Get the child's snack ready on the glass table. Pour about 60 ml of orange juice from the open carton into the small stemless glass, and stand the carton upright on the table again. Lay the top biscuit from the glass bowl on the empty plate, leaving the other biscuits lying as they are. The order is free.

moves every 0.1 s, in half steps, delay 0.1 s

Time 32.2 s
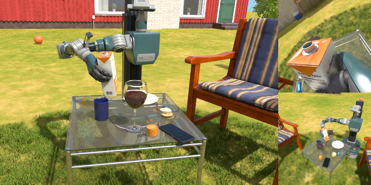C519 R466578554589545508495527404060t514510625i521584626m504585625r487586622l473584609e386569645

R433532522474468500500t502528495l501497501
R437534521473470502500
R444536520474474503500
R462544513480482504500i500486499l500499500e505530512
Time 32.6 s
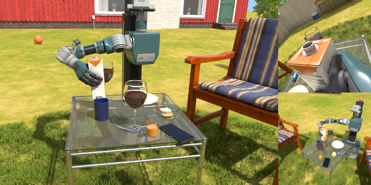C519 R451587559585548520519508402060t513509624i521583626m504585625r487585622l473584609e386577651

R479548509487492503500e509540508
R494546505e512544505
R500532503e514540499
R501516502e509522498
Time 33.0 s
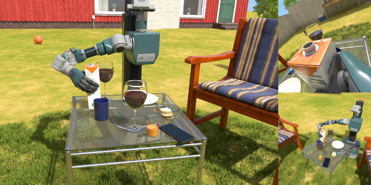C519 R447597560584550521524501403060t513509624i521583626m504585625r487585622l473584609e388585654

Re503508497
hold
hold
R500502503500500503500t501522497i499489499m500493499r500498500
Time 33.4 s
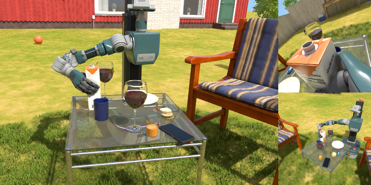C519 R447598560584551521524500403060t514509624i522583626m504585625r488585622l473584609e389588654

Rt500507500i500496500m500498500r500499500l500499500
Rt500499500i500501500m500501500r500501500l500501500
Rt499499500i500501500m500501500r500502500l500502500
Rt499499500i500502500m500502500r500502500l500501500
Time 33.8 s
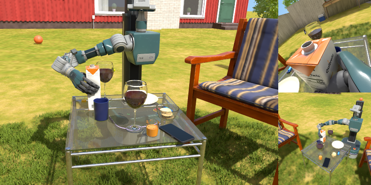C519 R447598560583552521524500403064t515507624i522585626m504586625r488586622l473585609e389587654

Rt499499500i500502500m500502500r500503500l500503500
Rt499495500i500505500m500505500r500506500l500504500
Rt500489500i499511500m500510500r500511500l500509498
Rt500488500i499512500m500512500r500512500l500509497
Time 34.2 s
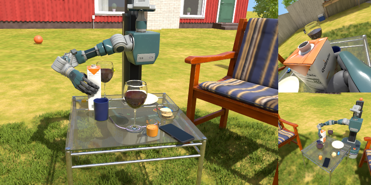C519 R447598560583552521524501403072t514503624i522590626m504590626r488591622l473590609e388587654

R501498502t501493500m500508500r500507500l499509496
Ri500502500
hold
hold
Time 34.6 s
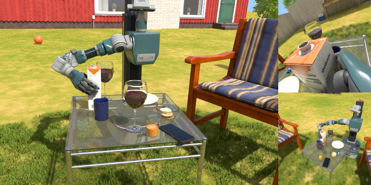C519 R447598560583552521524501403091t515494625i521600626m504600626r488600622l473597606e388587654

R500498500
hold
R498498501
R496498501e503506497
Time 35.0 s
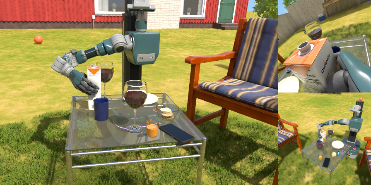C519 R447598560583552521524501403091t515494625i521600626m504600626r488600622l473597606e388587654

R493498501e505510496
R493498501e505510496
R493500501e505510496
R494500499e505508496
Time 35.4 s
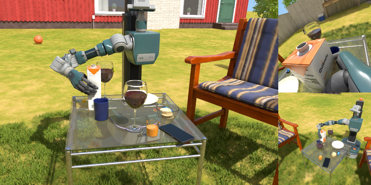C519 R445598560583552521524500403091t515494625i521600626m504600626r488600622l473597606e389589653

R496500498e503506497
R498498501
hold
hold
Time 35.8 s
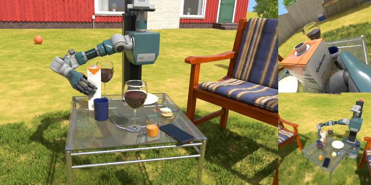C519 R444598560583552521524500403091t515494625i521600626m504600626r488600622l473597606e390590653

hold
hold
R503500500
hold
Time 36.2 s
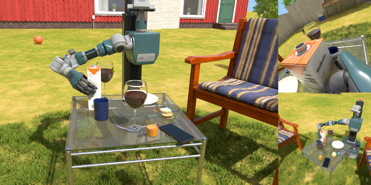C519 R444598560583552521524500403091t515494625i521600626m504600626r488600622l473597606e390590653

R503500500
hold
hold
hold
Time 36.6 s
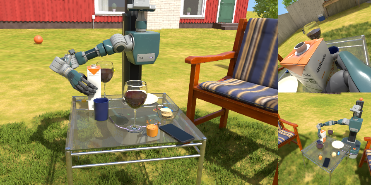C519 R445599560583552521524501403091t515494625i521600626m504600626r488600622l473597606e390590653

R486494499e505508493
R469488494e510516490
R447480489e515522480
R434468487501500502500e514514470
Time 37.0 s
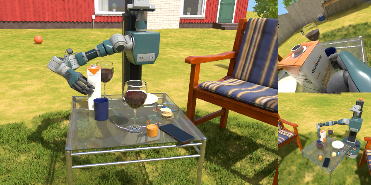C519 R441597559583552521524500403091t515494625i521600626m504600626r488600622l473597606e390591652

R433442485506502511500e491460471
R448412484509506524500e471404472
R473390483510508531500e473388465
R497386484511510532500e490408459
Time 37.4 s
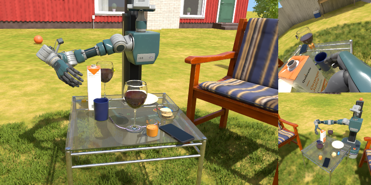C519 R428584555578559521521507403091t515494625i521600626m504600626r488600622l473597606e389584647

R523392484511514532500e500422456
R548402486513518531500e506426456
R571424488515524527500
R588448490515528524500
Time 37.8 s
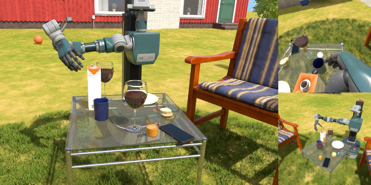C519 R433564552566573519508519402091t515494625i521600626m504600626r488600622l473597606e388567638

R600474490515530521500
R609488490514530520500
R613504492512530518500
R614514491512530518500e535424455
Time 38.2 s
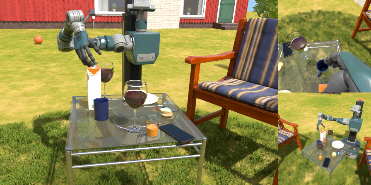C519 R453560549557581515484528406091t515494625i521600626m504600626r488600622l473597606e392554631

R613524492512528518500e546422449
R612528491511528519500e558422444
R610538492511528519500e571424441
R609538490508528519500
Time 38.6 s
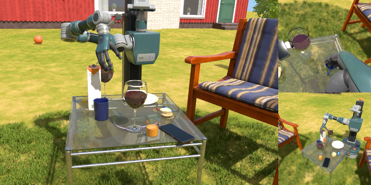C519 R476566547548587511462532414091t515494625i521600626m504600626r488600622l473597606e401538620

R607540492507526521500
R607544492507526521500
R606548490505526522500
R606550490504526523500
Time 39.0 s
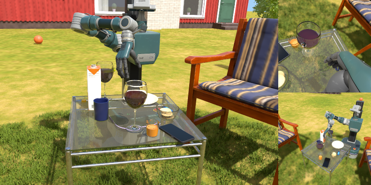C519 R497575544536593508442530424091t515494625i521600626m504600626r488600622l473597606e421524607

R605552489502524524500e645474450
R603554490499524524500e655488458
R600558490498524525500e660508464
R598560489499524527500e662528473
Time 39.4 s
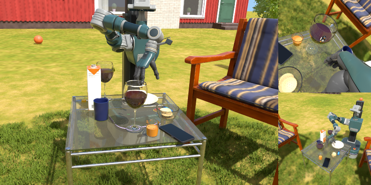C519 R517586542521598504425519436091t515494625i521600626m504600626r488600622l473597606e450518596

R588556487498520525500e652540483
R575552490496516524500
R553542495496512517500e593552493
R534532498496508511500e556548492
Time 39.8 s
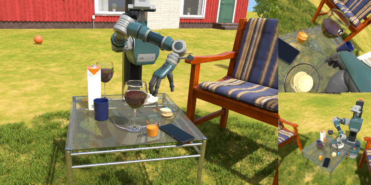C519 R533598539503600501415504447091t515494625i521600626m504600626r488600622l473597606e481525593

R514516499e523532494
R506506501
R501498502500500500500
hold
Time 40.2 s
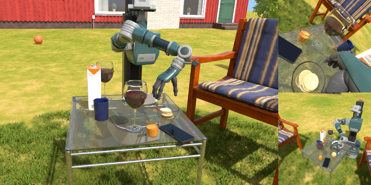C519 R536601538500600500414500449091t515494625i521600626m504600626r488600622l473597606e488532592

hold
hold
Ri499501500m500493499r500498500
Rt500498499i497503499m500472493r500480498l500496502
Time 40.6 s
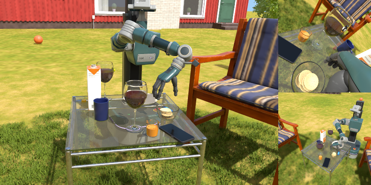C519 R536601538500600501414500449091t515494625i521600626m504600626r488600622l473597606e488532592

Rt500496499i495505499m501451472r501455484l503467502
Rt500495498i495505498m502454457r502447459l506444482
Rt500496499m502474462r502463449l506450457
Rm501492479l502477454
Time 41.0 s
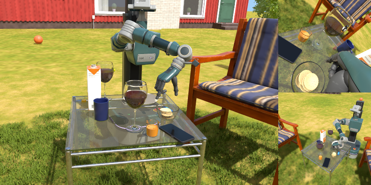C519 R536601538500600500414500449071t515490623i516604624m505547590r489546593l478550599e488532592

Rm500498493l500498473
Rm500500495r500500495l500501491
Rl500501497
Rl501500498
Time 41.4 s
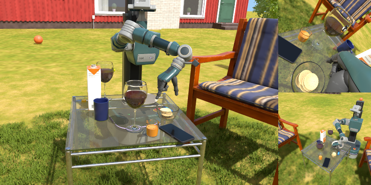C519 R536601538500600500414500449071t515488623i515604624m506543576r490540567l478539561e488532592

Rt500506501i500498500
R500502503t500512501i500493501
R500508503500498500500t500516501i500488501
R500514500500496500500t500514500
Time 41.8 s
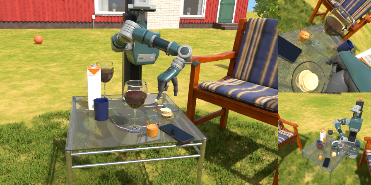C519 R536601538500600500414500449058t515497624i515596627m506544575r490540566l479539560e488532592

R500518500498494501500t500512500i500495498e495516494
R500520500498494501500t500507500i500494499e492522491
R498522501500494500500t500506500i500499500e494524489
R498522501t501517498i501486500m500500498r500500498l500500498e494522492
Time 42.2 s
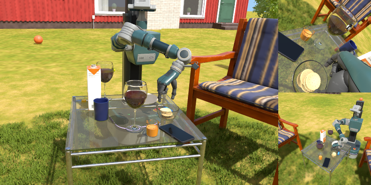C519 R536605538500600500416500446040t515510624i515587625m506544575r490540566l479539560e487534591

R498522501500496500500t500501500i500496500m500500499r500500499l500500499e499516496
R501520502i500497500r500500501l500500501
R501520502t499492501m500500501r500500501l500500501
R501522502498498501500
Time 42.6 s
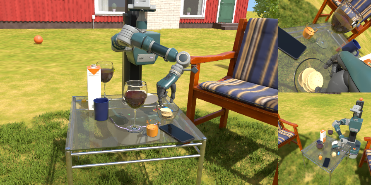C519 R536610538500600500417500444034t515514624i515582626m506544574r490540566l479539560e486537590

R500522500t500498500
R500520500
R500520500
R501522502
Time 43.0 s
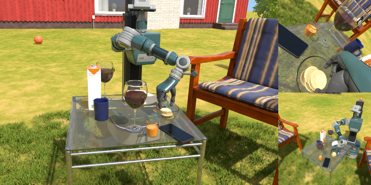C519 R536615538499600500418499443036t515512624i515582626m506544574r490540566l478539560e487539589

R500522503e496522495
R500516503e495524494
R498512501e493522495
R501508502e496516498
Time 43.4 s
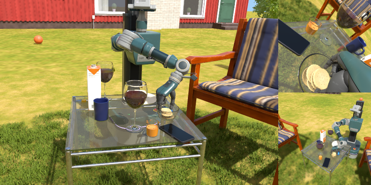C519 R536619538500600500418500443036t515511624i515582626m506544574r490540566l478539560e486543588

hold
hold
R501498502500500500500
hold
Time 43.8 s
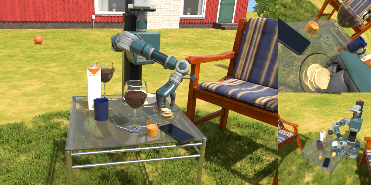C519 R536619538500600500418500443036t515512624i515582626m506544574r490540566l478539560e486545588

Ri499500499
hold
hold
Ri500501500
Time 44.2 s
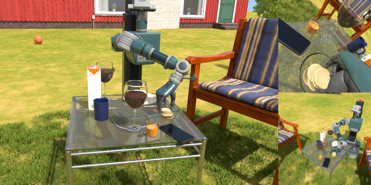C519 R536619538500600500418500443036t515512624i515581625m506544574r490540566l478539560e486545588

R500496503
Ri501501501
hold
R500500500
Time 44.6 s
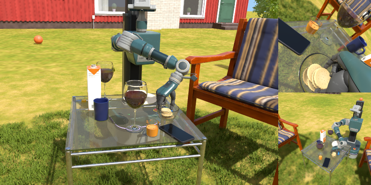C519 R536619538500600500418500443037t515512624i515583625m506544574r490540566l478539560e486544588

Rt500502500i500499500
Rt500505500i500496500
hold
Rt500504500i500495500
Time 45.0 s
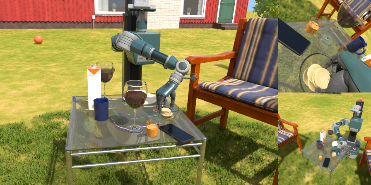C519 R536619538500600500418500443033t515514624i515580626m506544574r490540566l478539560e486545588

Rt500501500i500498500
Rm500500498r500500499l501500499
Rr500501498l501500498
R501492502t500503500m500500498
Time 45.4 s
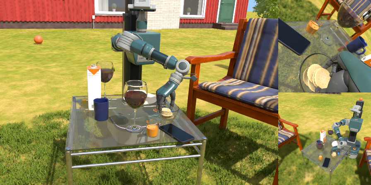C519 R536619538500600500418500443032t515514624i515579626m506544573r490540566l479539559e486545588

R501486502i500498500
R500476503m500500499r500500499
R500470503
R500462500
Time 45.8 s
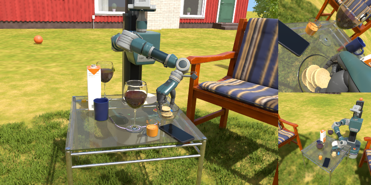C519 R536616538500600500418500443032t515515625i515579626m506544572r490541564l479539558e486543588

R500460500
R500466503
R500472503
R501484502
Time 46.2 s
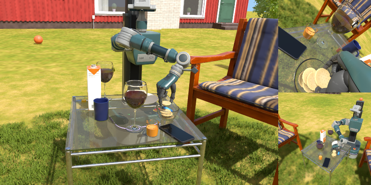C519 R536609538500600500418500443031t515515625i515579626m506544572r490540564l479539558e485540589

hold
hold
hold
R493492514499500498500
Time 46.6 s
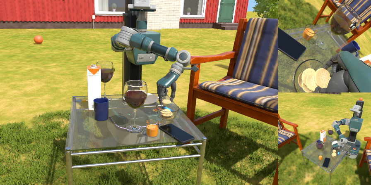C519 R536608538500600500418500443031t515515625i515579626m506544572r490540564l479539558e485539589

R486488527i500497500
R476484549499498498500
R467490566499498498500
R458498584500498497500i500498499
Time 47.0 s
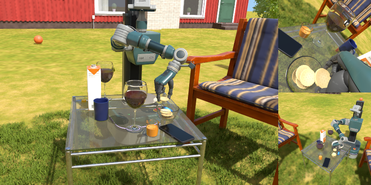C519 R532606545501600499418500442031t515515625i515579626m506544572r490540564l479539558e480536589

R451508595
R448518597502500499500t500503500
R447528596e447496502
R447534593503500500500e454500501
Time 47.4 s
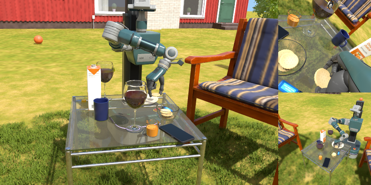C519 R522608563503600499419502442031t515515625i515578625m506544572r490540564l479539558e466533589

R446538592504502502500e462506501
R445540590503502503500
R448540585501502504500
R459538570
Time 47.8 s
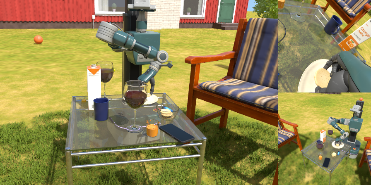C519 R511616581502600500418502442030t515516625i515579625m506544572r490540564l479539558e458533589

R471540550501502504500
R485538528
R495530512
R500516503
